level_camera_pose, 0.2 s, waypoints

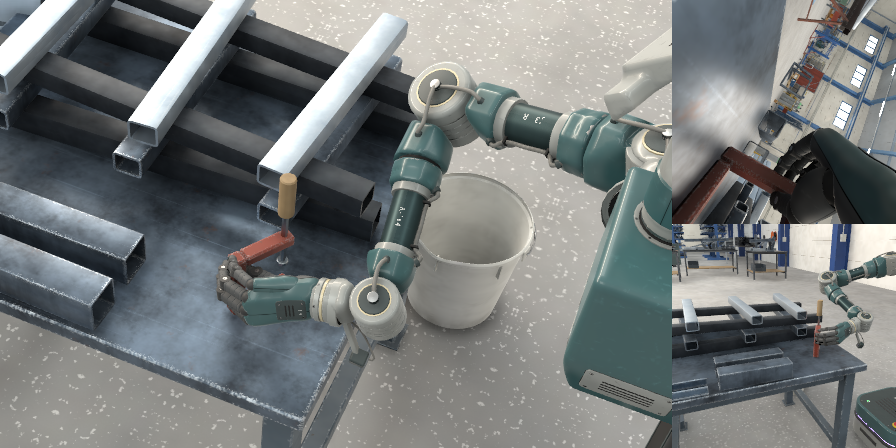R -39 1180 992, -56 21 80, -81 3 -58, 14, tips 13 30 124, 22 59 126, 4 59 126, -12 58 121, -28 56 109. Camera 1923, 6 73 68, 100 -9 0
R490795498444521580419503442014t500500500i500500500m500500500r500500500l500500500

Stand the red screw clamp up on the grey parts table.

R490795498444522580419503442000t500518494i498490496m500496498r501496498
